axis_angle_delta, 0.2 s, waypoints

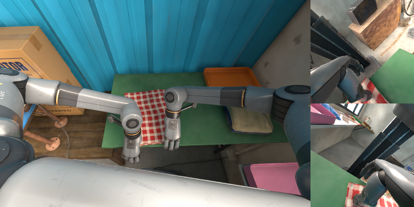R 316 -47 19, -7 0 -100, -100 -5 7, 56, tips 16 9 123, 27 82 125, 6 83 125, -16 82 121. L 252 135 7, 23 0 -97, 97 4 23, 55, tips 17 -11 124, 27 -82 125, 6 -82 124, -16 -82 121. Base. Head 8 58. Camera 118 10 639, 53 7 -85, 14 -99 0

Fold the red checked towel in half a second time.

right position: -0.8 -0.2 -0.4; rotation: -0.10 -0.89 0.44 2.3; gripper: 5.4; thumb: 0.1 0.2 0.0; index: 0.0 0.0 0.0; middle: 0.0 0.0 0.0; ring: 0.0 0.0 0.0
left position: -0.3 -0.1 -0.2; rotation: 0.13 -0.92 0.37 2.7; gripper: 5.4; thumb: 0.0 0.0 0.0; index: 0.0 0.0 0.0; middle: 0.0 0.0 0.0; ring: 0.0 0.0 0.0
base: 0.0 0.0 0.0
